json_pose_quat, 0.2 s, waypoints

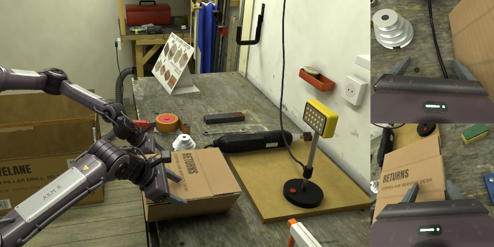R 673 -179 164, 71 17 -68, -2 -96 -26, 70. L 688 185 16, 70 -10 -71, -15 -99 0, 109. Base. Camera 529 -868 765, 20 85 -48, 98 -22 1
{"right": {"position": [0.673, -0.179, 0.164], "rotation": [0.120, -0.915, 0.060, -0.381], "gripper": 0.070}, "left": {"position": [0.688, 0.185, 0.016], "rotation": [0.026, 0.921, -0.070, 0.382], "gripper": 0.109}, "base": [0.000, 0.000, 0.000]}

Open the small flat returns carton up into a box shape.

{"right": {"position": [0.672, -0.137, 0.184], "rotation": [0.127, -0.914, 0.059, -0.381], "gripper": 0.084}, "left": {"position": [0.687, 0.181, 0.014], "rotation": [0.027, 0.922, -0.069, 0.381], "gripper": 0.110}, "base": [0.000, 0.000, -0.001]}
